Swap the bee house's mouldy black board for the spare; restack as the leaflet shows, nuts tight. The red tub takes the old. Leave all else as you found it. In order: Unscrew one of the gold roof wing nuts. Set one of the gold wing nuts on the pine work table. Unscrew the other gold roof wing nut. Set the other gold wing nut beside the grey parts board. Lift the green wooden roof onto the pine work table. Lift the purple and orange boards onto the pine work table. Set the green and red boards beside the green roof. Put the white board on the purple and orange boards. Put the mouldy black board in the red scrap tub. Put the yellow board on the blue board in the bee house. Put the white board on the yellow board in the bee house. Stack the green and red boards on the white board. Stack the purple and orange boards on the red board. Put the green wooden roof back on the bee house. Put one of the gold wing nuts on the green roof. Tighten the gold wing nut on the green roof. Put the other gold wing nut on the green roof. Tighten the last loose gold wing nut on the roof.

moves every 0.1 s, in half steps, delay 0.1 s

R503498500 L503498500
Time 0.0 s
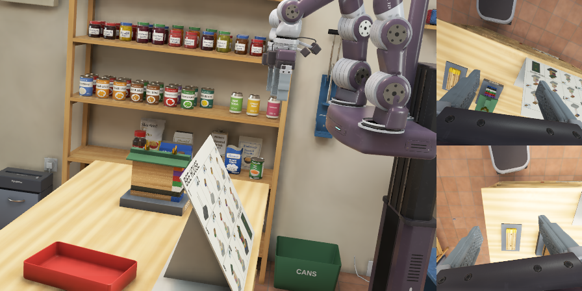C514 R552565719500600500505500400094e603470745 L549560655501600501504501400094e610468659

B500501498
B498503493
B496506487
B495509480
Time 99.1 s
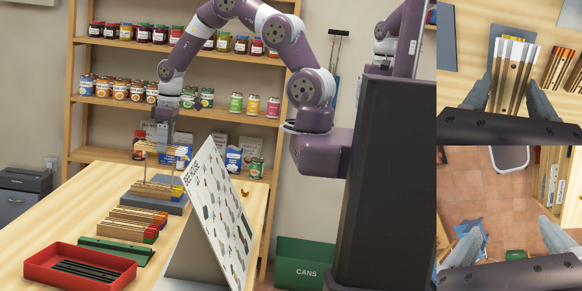C514 R627565687501600500400501501094e651471634 L472610670500600500483500401057e511498647

L501506499
hold
hold
hold
L503514497
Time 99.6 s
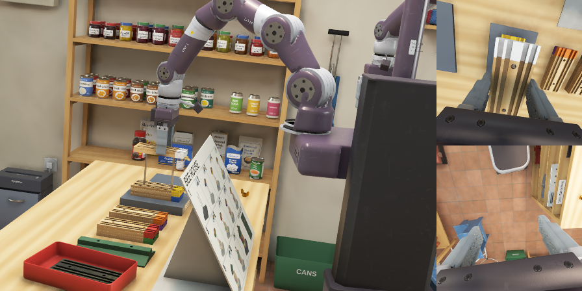C514 R627565687501600500400501501094e651471634 L472611670500600500483500401057e511499647

L501534499
L501552499
L501560499
L503562500
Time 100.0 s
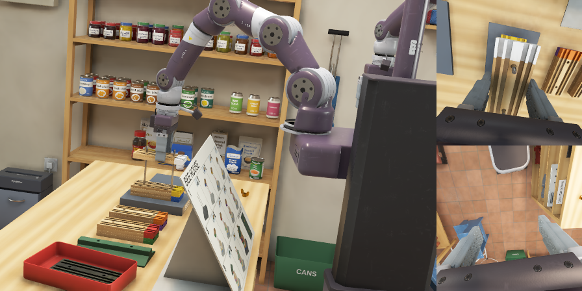C514 R627565687500600500400500501094e651471634 L472619670500600499483499401057e507506650

L501558499
L501552499
L501546499
L501536499
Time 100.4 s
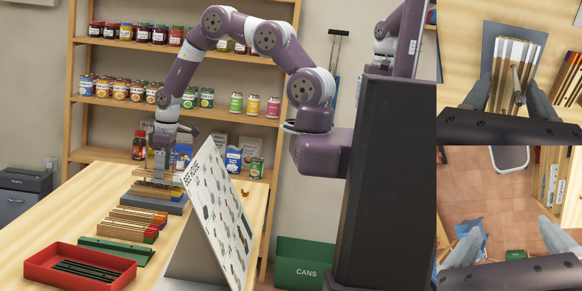C514 R627565687500600500400500501094e651471634 L472632670500600499483499401057e504515652

L501524499
L503510497
hold
hold
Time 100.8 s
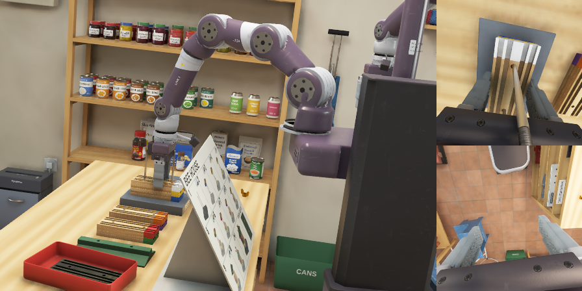C514 R627565687500600500400500501094e651471634 L472636670500600500483500401057e503518652

L501498499500500500515
hold
hold
hold
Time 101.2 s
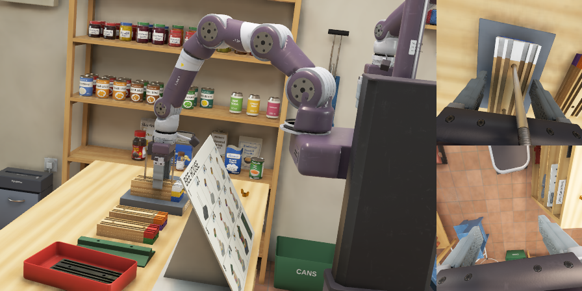C514 R627565687501600500400501501094e651471634 L472636670500600500483500401072e503518652

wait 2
L501488499
L501470499
L503444497
L503420497
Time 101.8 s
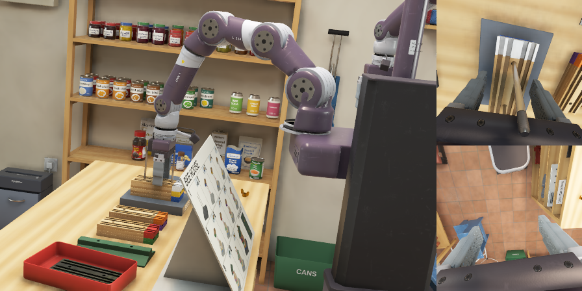C514 R627565687501600500400501501094e651471634 L472631670500600500483500401072e504513651

L503406497
L503404497
L503412492
L501422486
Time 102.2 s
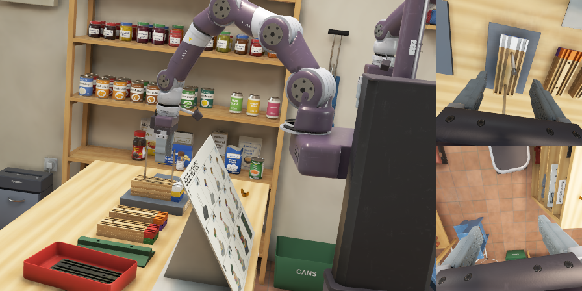C514 R627565687501600500400501501094e651471634 L472612669499600500483500401072e511499647

L497444470
L494466452
L490486429
L486500407
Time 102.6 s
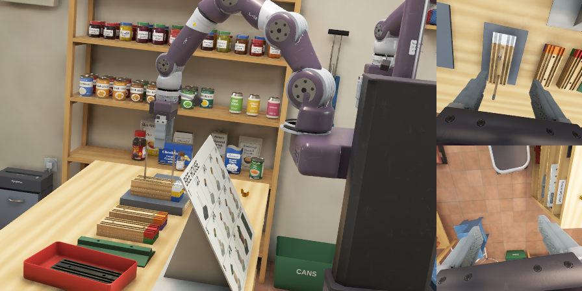C514 R627565687501600500400501501094e651471634 L471604660500600500483500401072e513493641

L484518393
L485534387
L483552389
L484564393
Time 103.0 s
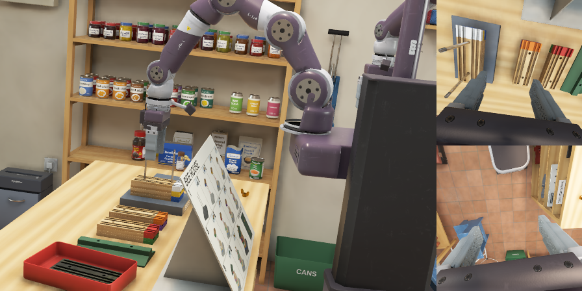C514 R627565687500600500400500501094e651471634 L467611638500600501483501401072e507496629

L484572396
L485574397
L487570402
L486564410
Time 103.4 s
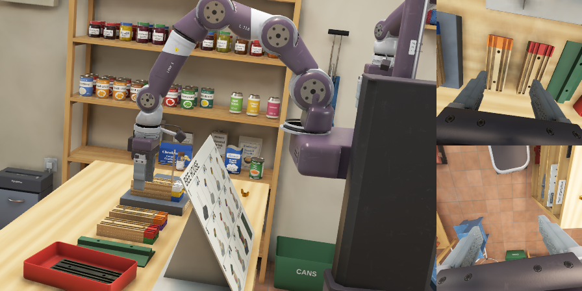C514 R627565687500600500400500501094e651471634 L463626617501600501483501401072e498508616

L488550427
L494536449
L497520470
hold
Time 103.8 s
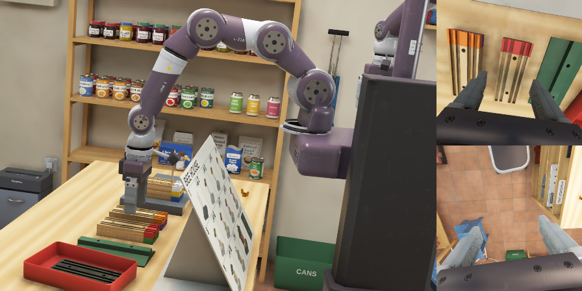C514 R627565687500600500400500501094e651471634 L461634605500600501483501401072e495515609

hold
hold
hold
hold
hold
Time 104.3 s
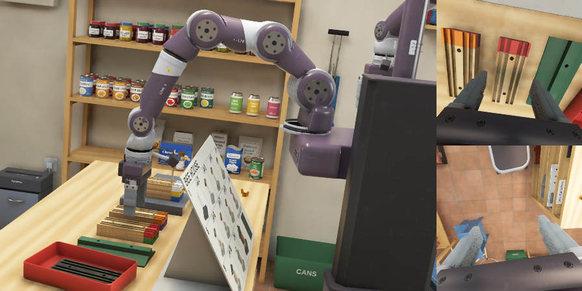C514 R627565687501600500400501501094e651471634 L461635605500600500483500401072e495515609

L501500501
hold
hold
hold
L500516500
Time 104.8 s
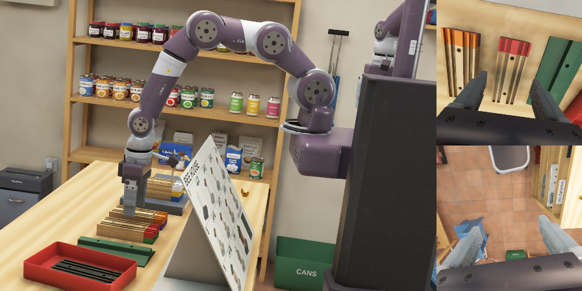C514 R627565687501600500400501501094e651471634 L461635605500600500483500401072e495516609

L499534501
L499544501500502500500
L500544500
L503540500
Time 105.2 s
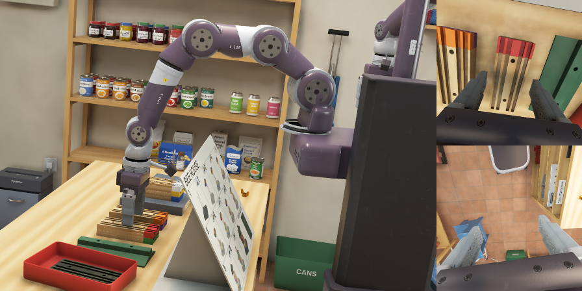C514 R627565687500600500400500501094e651471634 L460643606500600500482500402072e492523609

L503532500
L503526500
L503522500
L503514500
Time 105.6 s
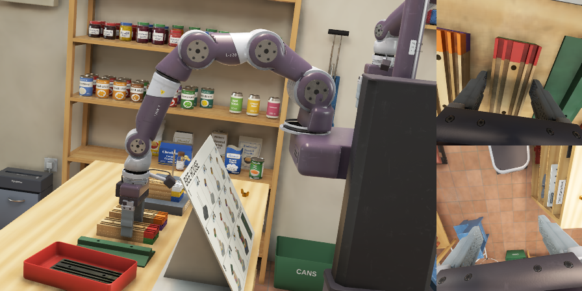C514 R627565687500600500400500501094e651471634 L461650606500600500482500402072e491529609

hold
hold
hold
L501498501501500501474
hold
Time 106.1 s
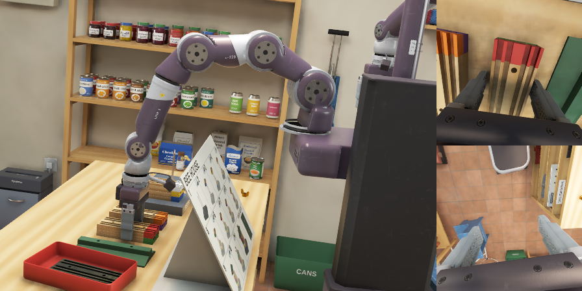C514 R627565687500600500400500501094e651471634 L461651606500600500482500402067e491529609

L501498499
hold
hold
L503494500
L503478500
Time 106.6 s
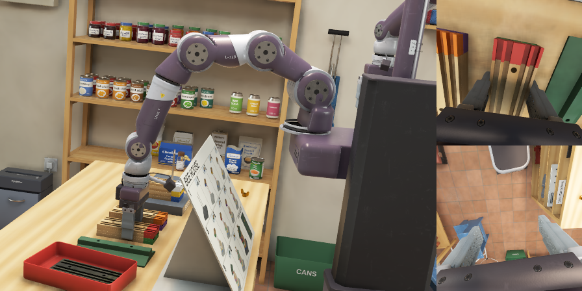C514 R627565687501600500400501501094e651471634 L461650606500600500482500402058e491529608

L501458501
L503432503
L505414509
L507410526
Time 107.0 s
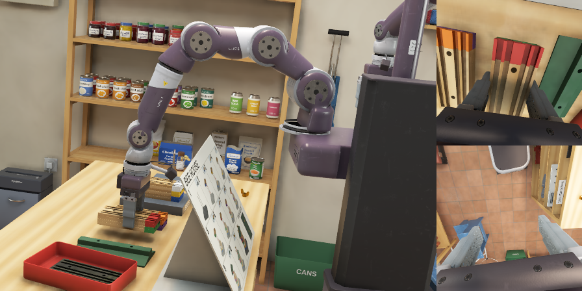C514 R627565687501600500400501501094e651471634 L461638606499600500482500402058e494518609

L510416547
L515420570
L515422586
L518420594
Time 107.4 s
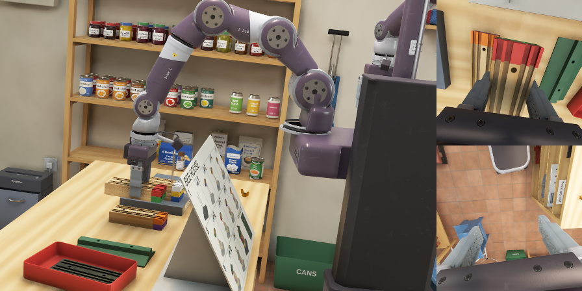C514 R627565687501600500400501501094e651471634 L463622619499600500482500402058e501504618

L519420596501498499500
L520420597
L519424596
L519438599
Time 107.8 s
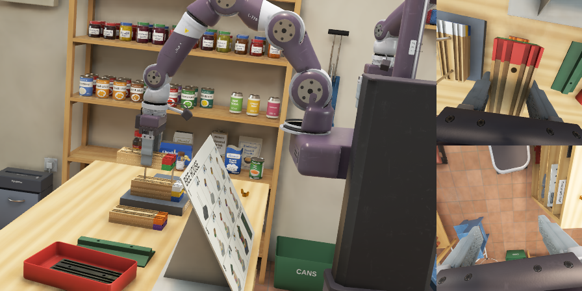C514 R627565687501600500400501501094e651471634 L467606639499600500483500401058e510493629

L520454603
L520476606
L519492602
L517502584
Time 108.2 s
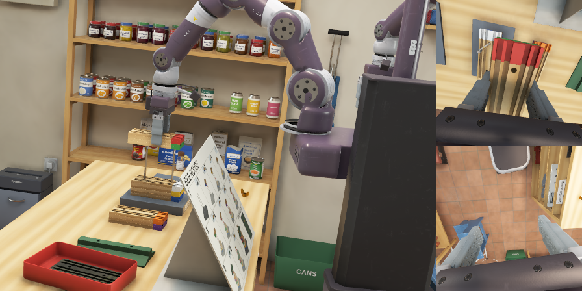C514 R627565687501600500400501501094e651471634 L471600660500600500483500401058e514492640

L512506564
L509514537
L506518519
L503514506
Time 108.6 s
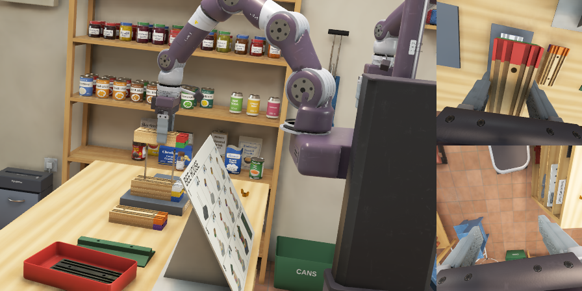C514 R627565687501600500400501501094e651471634 L472603669500600500483500401058e514495645

hold
L501498499
hold
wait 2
L503496497
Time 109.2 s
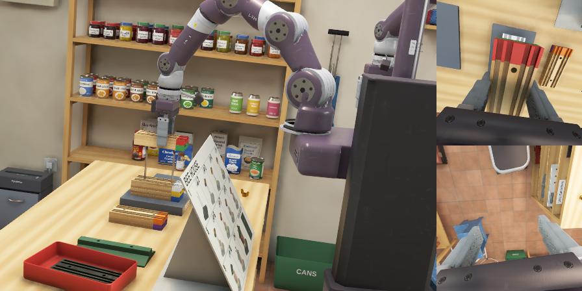C514 R627565687501600500400501501094e651471634 L472604670500600500483500401058e514495646

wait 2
L503496497
L503498497
L502502496
L502506496
L501506499
L501508499499502501500
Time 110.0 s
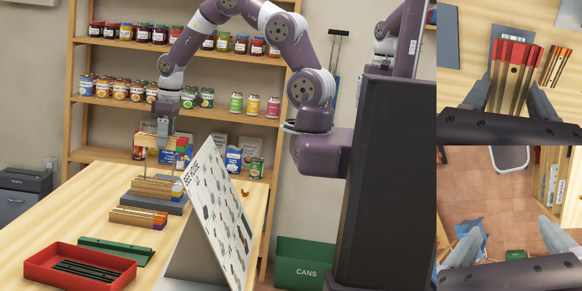C514 R627565687501600500400501501094e651471634 L472606669500600500483500401058e513496646

L501508499
L503510497500500500500
L503508497
L503508497
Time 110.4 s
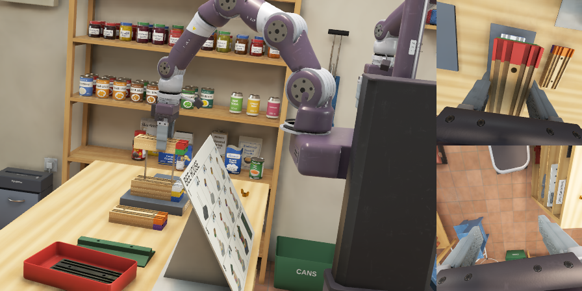C514 R627565687500600500400500501094e651471634 L472608669500600500483500402058e512498647

L501508499
L501510499
L501496499
hold
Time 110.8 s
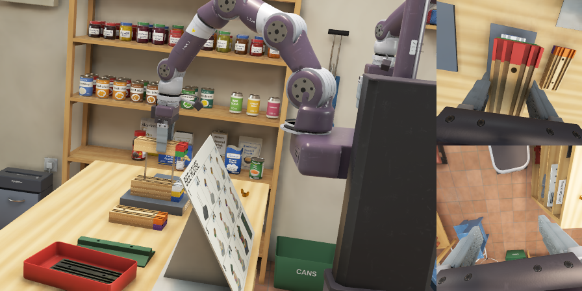C514 R628565687500600500400500501094e651471634 L472609669500600500482500402058e512498647

hold
hold
hold
hold
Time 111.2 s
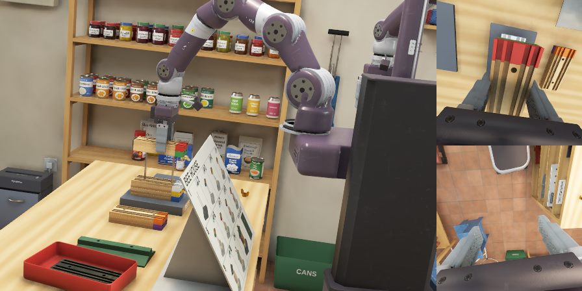C514 R627565687501600500400501501094e651471634 L472609670500600500483500402058e512498647

L502498496
L499500496
L502500496
L504500496
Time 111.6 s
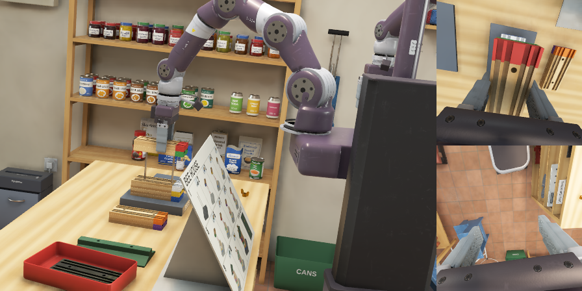C514 R627565687500600500400500501094e651471634 L472609669500600500482500402058e512498647

L506500497
L506500500
L504498502
L500498500
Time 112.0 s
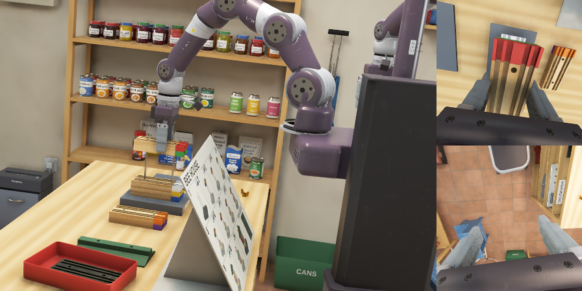C514 R627565687501600500400501501094e651471634 L472609669499600500483500402058e512498647

L499498499
L500498494
hold
L503496497
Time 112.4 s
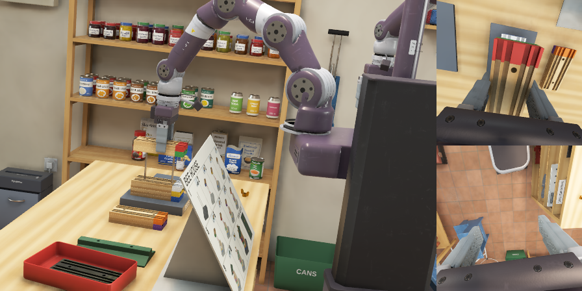C514 R627565687501600500400501501094e651471634 L472609669500600500482500402058e512498647

L504498499
hold
L503498497
hold
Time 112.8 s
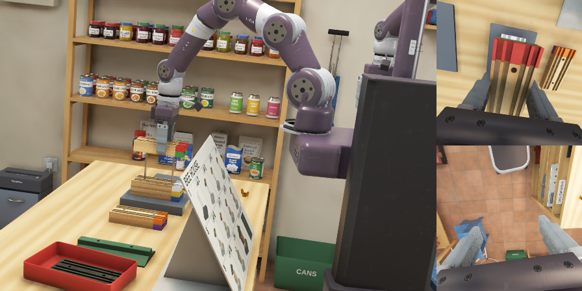C514 R627565687501600500400501501094e651471634 L472610669500600500483500402058e512498647

hold
L501500499
L501504499
L503508500
L503508500
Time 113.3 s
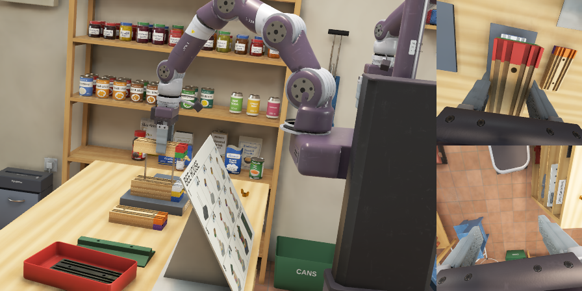C514 R627565687501600500400501501094e651471634 L472610670500600500483500402058e511499647

L501508499
L503508497
L503508497
L503508497
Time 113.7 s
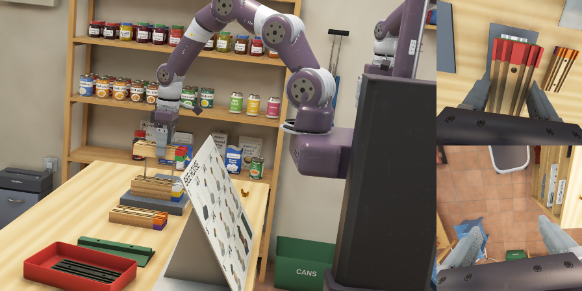C514 R627565687501600500400501501094e651471634 L472613670500600500483500402058e511501648

L501504499
L501500499
hold
hold
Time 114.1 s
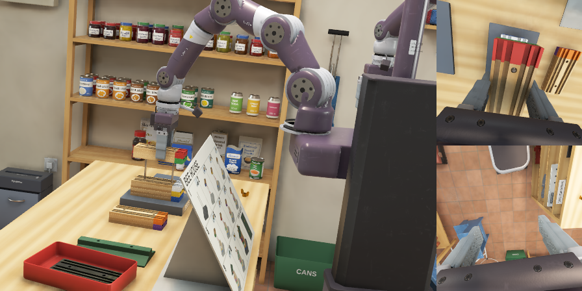C514 R627565687501600500400501501094e651471634 L472614670500600500483500402058e510501648

L501512499
L501530499
L501546499
L501554499
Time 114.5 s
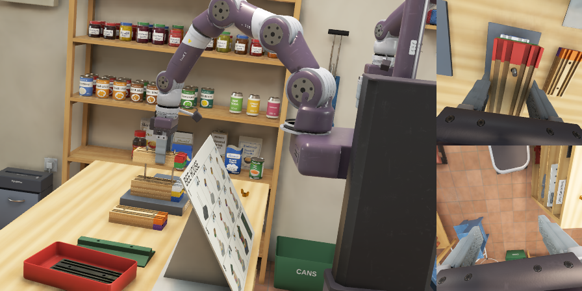C514 R627565687500600500400500501094e651471634 L472620670500600500483500402058e508506649

L501552499
L501544499
L501532499
L501520499
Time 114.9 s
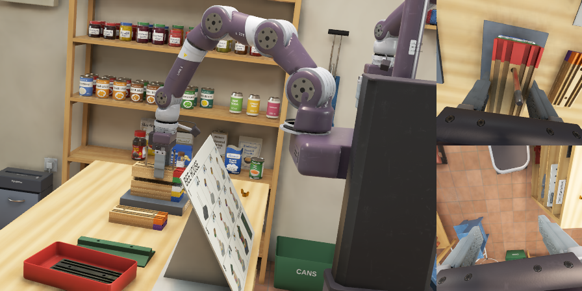C514 R627565687500600500400500501094e651471634 L472631670500600500483500402058e505513651

L501508499
hold
hold
L501500499500500500514
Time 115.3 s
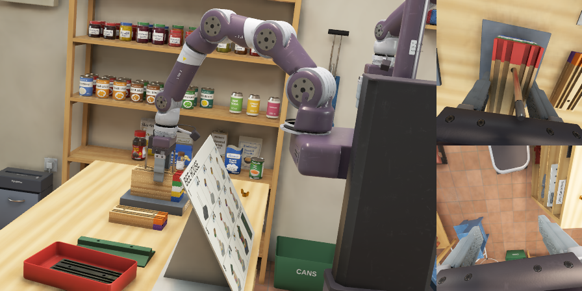C514 R627565687500600500400500501094e651471634 L472632670500600500483500402058e504514651

hold
hold
hold
hold
hold
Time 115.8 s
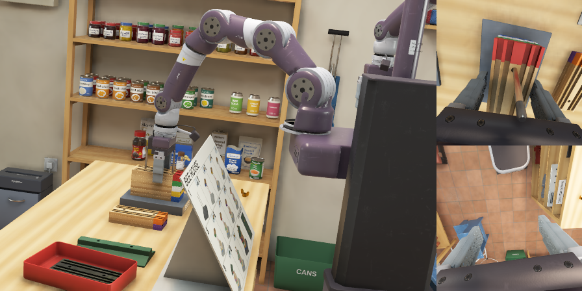C514 R627565687501600500400501501094e651471634 L472632670500600500483500402072e504514651

L503494497
L503480497
L501460499
L503436497
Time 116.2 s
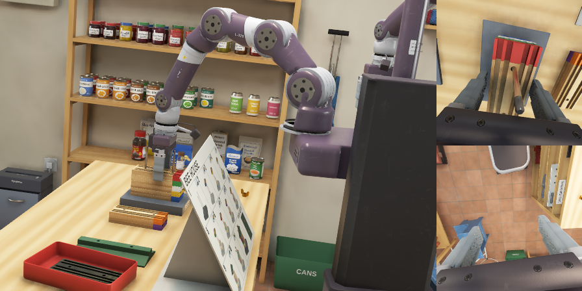C514 R627565687501600500400501501094e651471634 L472628670500600500483500402072e506511651

L503418497
L503414497
L503418494
L501430483
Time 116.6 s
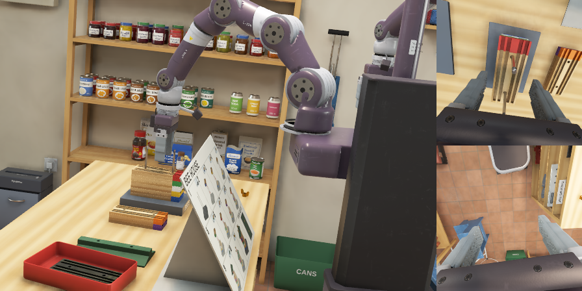C514 R627565687501600500400501501094e651471634 L472612669499600500483500402072e511500647

L496444469
L493468450
L491488436
L488504422
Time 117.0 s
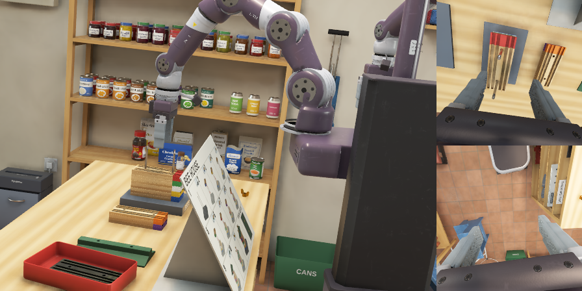C514 R627565687501600500400501501094e651471634 L471604660500600500483500402072e513494641

L486514413
L487536414
L487556423
L489576434
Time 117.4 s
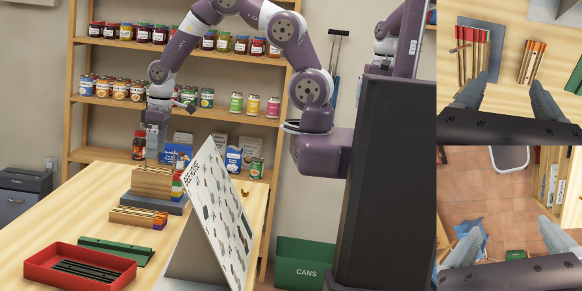C514 R627565687500600500400500501094e651471634 L467611644500600501482501402072e507497632

L490586441
L493588447
L494578454
L496558466
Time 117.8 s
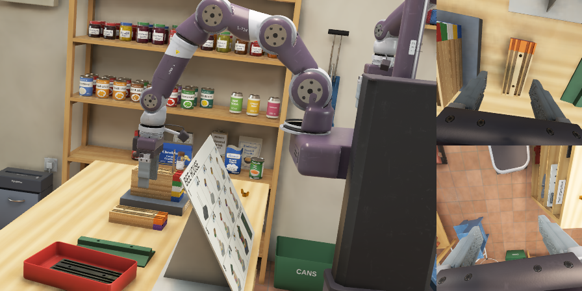C514 R627565687500600500400500501094e651471634 L465629633501600500483500402072e499510627

L498538477
L501518489
hold
hold
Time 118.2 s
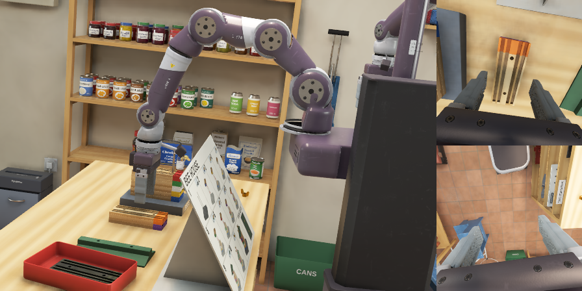C514 R627565687500600500400500501094e651471634 L465634629500600500483500402072e497514625

hold
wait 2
L500500500
hold
hold
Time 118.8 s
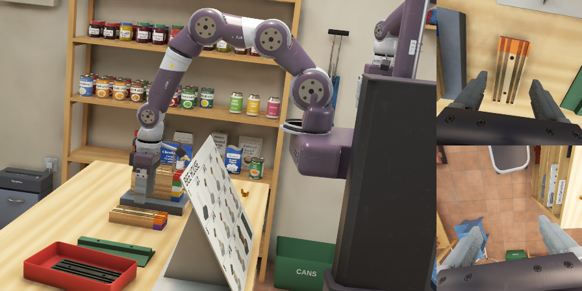C514 R627565687501600500400501501094e651471634 L464635630500600500483500402072e497514625

hold
L503516500
L503536500
L503546500
L500544500
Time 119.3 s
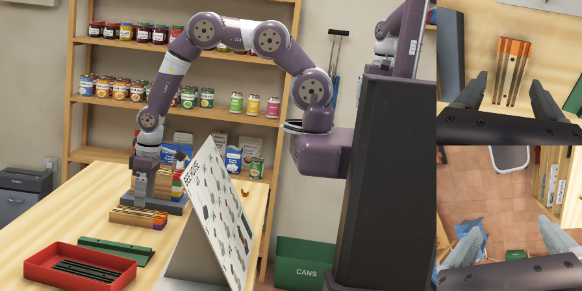C514 R627565687500600500400500501094e651471634 L465640630500600500483500402072e495520626

L500538500
L503532500
L503526500
L503522500
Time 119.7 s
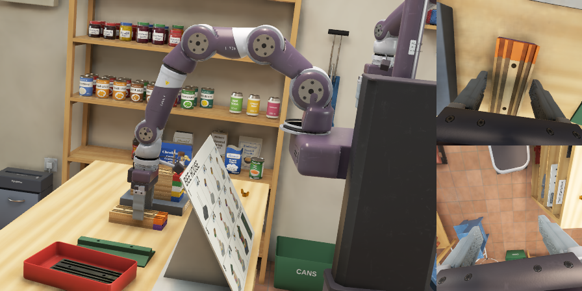C514 R627565687500600500400500501094e651471634 L464648630500600500483500402072e493526626

L501512499
L501504499
hold
hold
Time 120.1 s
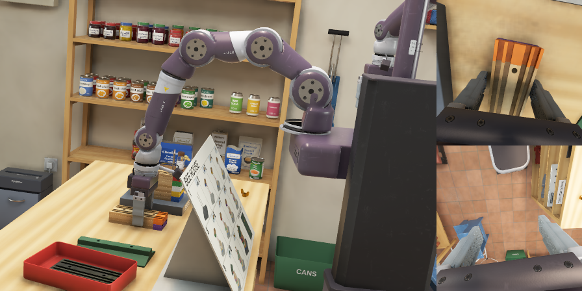C514 R627565687501600500400501501094e651471634 L464650630500600500483500402072e492528626

L501498499500500500474
hold
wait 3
L501494499
L503480497
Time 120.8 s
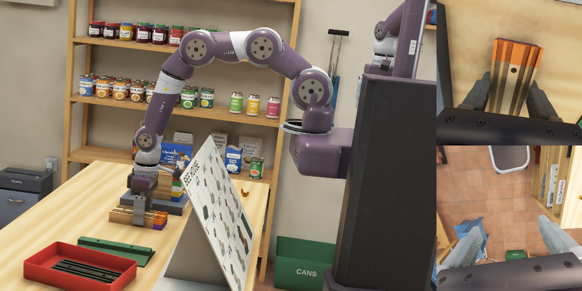C514 R627565687501600500400501501094e651471634 L464650630500600500483500402058e492528626

L501458499
L504428502
L505404506
L507390520
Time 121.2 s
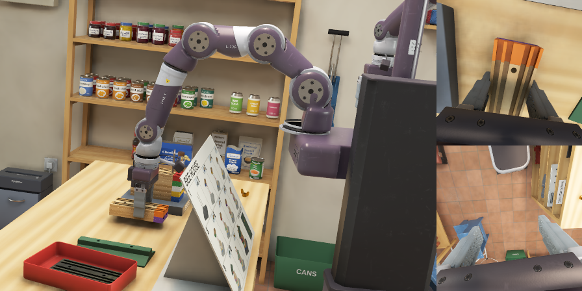C514 R627565687501600500400501501094e651471634 L464640630499600500483500402058e496516626

L510386534
L512386546
L511388552
L513400553
